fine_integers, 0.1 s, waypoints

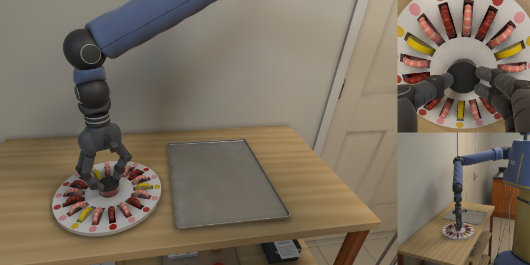R 831 -46 68, 0 0 -100, 40 92 0, 34, tips 0 -28 175, 15 28 178, -15 28 177. Base. Camera 343 381 567, 37 -79 -49, -89 -45 3
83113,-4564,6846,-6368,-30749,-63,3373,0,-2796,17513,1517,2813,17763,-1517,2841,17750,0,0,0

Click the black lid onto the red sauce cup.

83039,-4637,5645,-6384,-30752,-3,1881,0,-2023,17348,1517,2356,17672,-1517,2374,17661,5,-1,0
